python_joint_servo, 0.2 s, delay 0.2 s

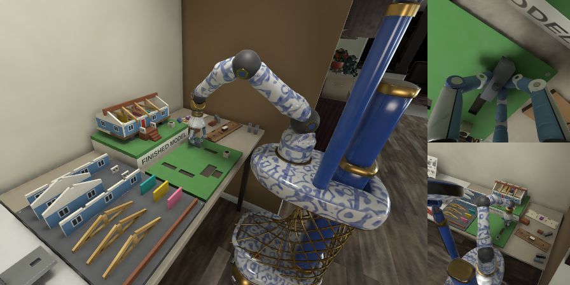R joints -38 49 -45 99 49 54 60, 541 71 24, 0 9 -100, 1 -100 -9, 16, tips 0 -20 145, 7 12 141, -8 12 141. Torso joints 512. Base. Camera 52 821 558, 39 -77 -51, -87 -48 7
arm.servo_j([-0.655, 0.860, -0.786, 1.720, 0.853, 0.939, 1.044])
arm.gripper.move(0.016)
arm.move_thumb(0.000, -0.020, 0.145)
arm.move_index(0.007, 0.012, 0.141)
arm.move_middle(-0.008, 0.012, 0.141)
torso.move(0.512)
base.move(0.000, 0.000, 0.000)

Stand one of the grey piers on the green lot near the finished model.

arm.servo_j([-0.648, 0.885, -0.772, 1.714, 0.863, 0.926, 1.041])
arm.gripper.move(0.001)
arm.move_thumb(0.000, 0.002, 0.134)
arm.move_index(-0.005, -0.003, 0.132)
arm.move_middle(0.005, -0.003, 0.132)
torso.move(0.511)
